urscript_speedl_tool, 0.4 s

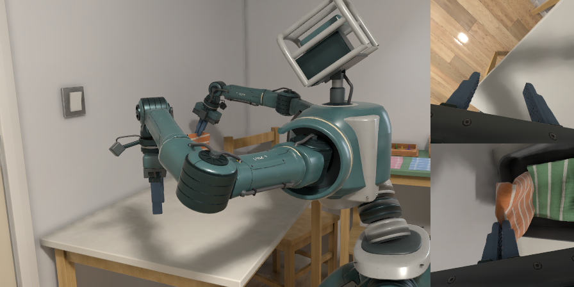R -81 281 1750, -42 88 21, 79 47 -40, 3. L -140 304 909, 0 100 -1, -7 1 100, 70. Base. Camera 1237, -1 19 98, 100 4 0

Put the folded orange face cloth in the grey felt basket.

speedl(in_tool([-0.001, 0.051, 0.050, -0.02, 0.01, 0.01]), a=5) # right
rq_move(255) # right
speedl(in_tool([0.000, 0.000, 0.000, 0.00, 0.00, 0.00]), a=5) # left
rq_move(94) # left
set_base([0.000, 0.000, 0.000])
